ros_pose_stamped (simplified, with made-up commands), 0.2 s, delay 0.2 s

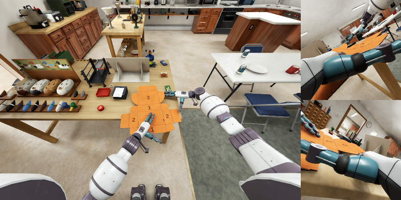R 743 -220 781, 15 38 -91, 34 85 41, 119, tips 154 11 55, 36 168 130, 6 172 141. L 473 22 747, 39 -15 -91, -84 34 -42, 119, tips 154 -11 55, 37 -174 124, 6 -181 134. Base. Head 0 50. Camera 119 0 1534, 64 0 -77, 0 -100 0
right_pose: {position: {x: 0.7428, y: -0.2197, z: 0.7806}, orientation: {x: 0.185, y: 0.960, z: 0.207, w: 0.039}}
right_gripper: {position: 0.1190}
right_thumb: {thumb_x: 0.1540, thumb_y: 0.0107, thumb_z: 0.0551}
right_index: {index_x: 0.0364, index_y: 0.1685, index_z: 0.1297}
right_middle: {middle_x: 0.0060, middle_y: 0.1717, middle_z: 0.1409}
left_pose: {position: {x: 0.4731, y: 0.0219, z: 0.7470}, orientation: {x: -0.544, y: 0.811, z: -0.178, w: 0.124}}
left_gripper: {position: 0.1190}
left_thumb: {thumb_x: 0.1542, thumb_y: -0.0107, thumb_z: 0.0555}
left_index: {index_x: 0.0373, index_y: -0.1744, index_z: 0.1236}
left_middle: {middle_x: 0.0063, middle_y: -0.1810, middle_z: 0.1336}
base: {forward: 0.0000, left: 0.0000, turn_left: 0.000}
head: {pan: -0.001, tilt: 0.872}

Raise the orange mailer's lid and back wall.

right_pose: {position: {x: 0.7436, y: -0.2195, z: 0.7828}, orientation: {x: 0.177, y: 0.960, z: 0.211, w: 0.040}}
right_thumb: {thumb_x: 0.1542, thumb_y: 0.0103, thumb_z: 0.0553}
right_index: {index_x: 0.0379, index_y: 0.1734, index_z: 0.1244}
right_middle: {middle_x: 0.0059, middle_y: 0.1718, middle_z: 0.1408}
left_pose: {position: {x: 0.4724, y: 0.0242, z: 0.7335}, orientation: {x: -0.545, y: 0.816, z: -0.158, w: 0.110}}
left_thumb: {thumb_x: 0.1540, thumb_y: -0.0104, thumb_z: 0.0558}
left_index: {index_x: 0.0372, index_y: -0.1749, index_z: 0.1233}
left_middle: {middle_x: 0.0088, middle_y: -0.1618, middle_z: 0.1477}
